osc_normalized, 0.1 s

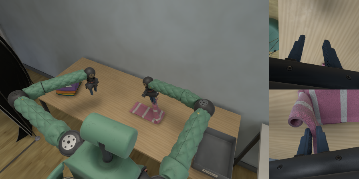R 797 100 179, 1 -31 -95, -1 95 -31, 11. L 591 569 241, 0 0 -100, 100 1 0, 38. Base. Camera -189 -260 1332, 63 35 -70, 49 -87 1

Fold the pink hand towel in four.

[-0.001, 0.090, -0.032, -0.051, -0.004, -0.013, 0.90, 0.000, 0.000, 0.000, 0.000, 0.000, 0.000, 0.30, 0.000, 0.000, 0.000]
